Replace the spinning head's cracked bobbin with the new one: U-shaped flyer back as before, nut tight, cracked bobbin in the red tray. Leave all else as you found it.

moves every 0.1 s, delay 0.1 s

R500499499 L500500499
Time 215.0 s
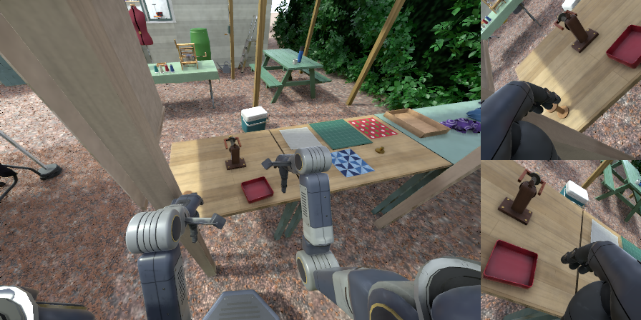C546 R538624344500600500495500600096t515488623i521606624m504606625r487607622l472604602e551632271 L465624303500600500505500400096t515512623i521394624m504394625r487393622l472396602e472633230

B496498500
B484493500
R500499497 B470486501
B459480502
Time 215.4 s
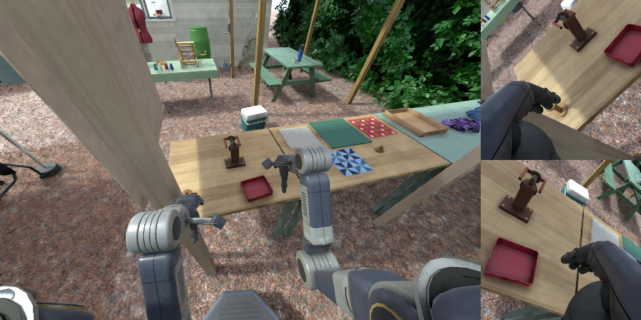C546 R538624343500600499495501600096t515488623i521606624m504606625r487607622l472604602e552631270 L466624301500600499505499400096t515512623i521394624m504394625r487393622l472396602e473632229

B454478502
B455479501
B462482501
B474488501
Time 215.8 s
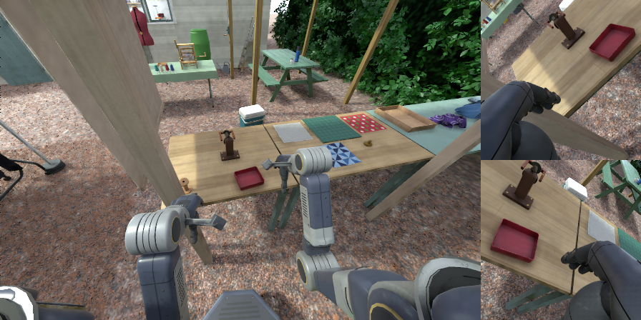C545 R537623344500600500495500600096t515488623i521606624m504606625r487607622l472604602e549632275 L465623303500600501505501400096t515512623i521394624m504394625r487393622l472396602e469633234

B489496500
B498506503
B498518509
B492531515
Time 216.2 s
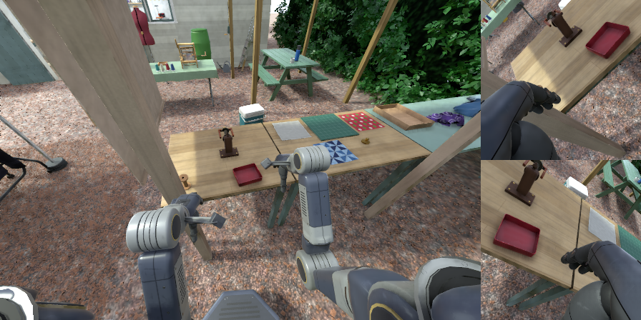C546 R536624344499600500495500600096t515488623i521606624m504606625r487607622l472604602e551631271 L464624303499600500505500400096t515512623i521394624m504394625r487393622l472396602e471633231

B487543520
B484551524
B482555527
L499500499 B481557528
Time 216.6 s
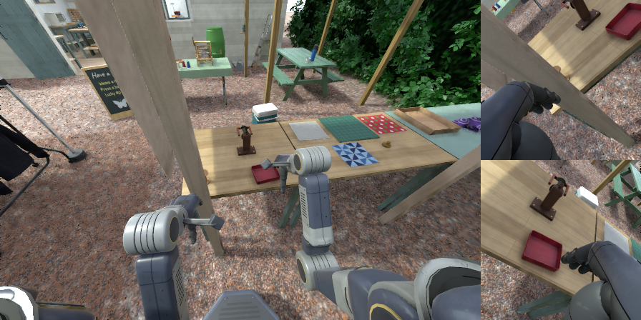C546 R537623343500600500495500600096t515488623i521606624m504606625r487607622l472604602e554632272 L464624302500600500505500400096t515512623i521394624m504394625r487393622l472396602e474633232

B483555527
B485550524
B488541520
B491531515
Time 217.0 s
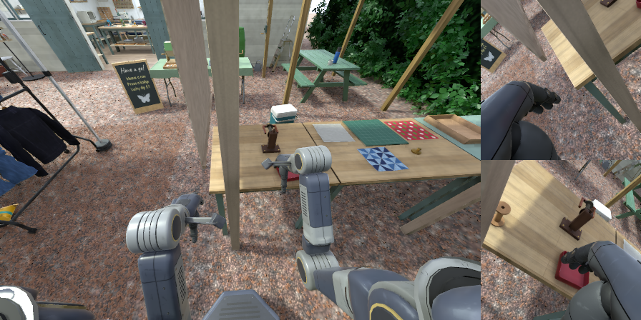C546 R538623344500600500495500600096t515488623i521606624m504606625r487607622l472604602e556632271 L466624303500600500505500400096t515512623i521394624m504394625r487393622l472396602e476633231

B494518510
hold
hold
hold
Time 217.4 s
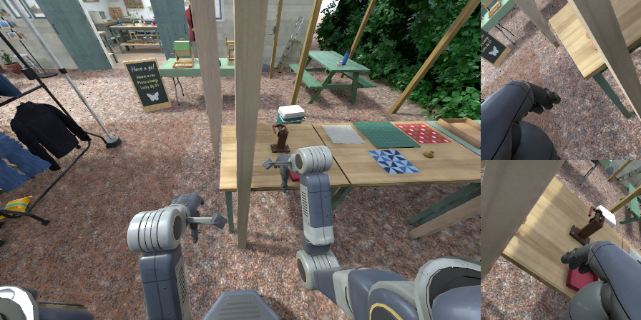C546 R539623344500600500495500600096t515488623i521606624m504606625r487607622l472604602e553632272 L466624303500600500505500400096t515512623i521394624m504394625r487393622l472396602e474633231

hold
hold
hold
hold
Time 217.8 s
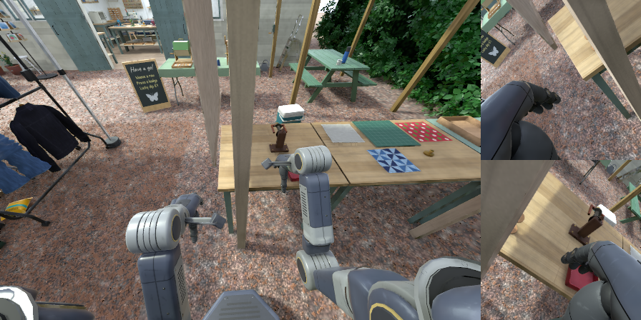C546 R537624344500600500495500600096t515488623i521606624m504606625r487607622l472604602e551631271 L465624302500600500505500400096t515512623i521394624m504394625r487393622l472396602e472633230

hold
hold
hold
hold
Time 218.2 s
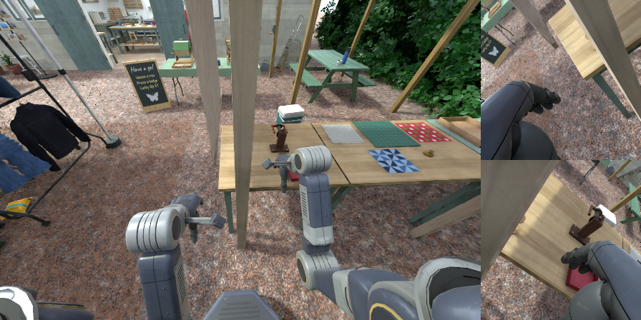C546 R538624344500600500495500600096t515488623i521606624m504606625r487607622l472604602e551632271 L465624303500600500505500400096t515512623i521394624m504394625r487393622l472396602e472633230

Lr500504501
Li501500500m501500500r500524499l501512505
Li502500500m502500500r501558481l505543504
Lr502560455l507563481
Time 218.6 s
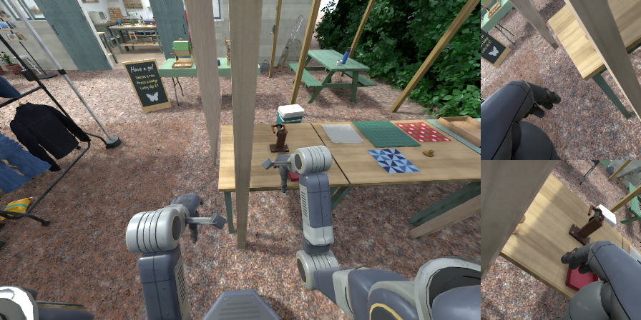C546 R538623344500600500495500600096t515488623i521606624m504606625r487607622l472604602e552632271 L465624303500600500505500400096t515512623i522394624m504394625r487408622l472402606e472633230

Li502500500r502540450l506551455
Ll502523457
Lr501501488l501502474
Lr501500497l501500495
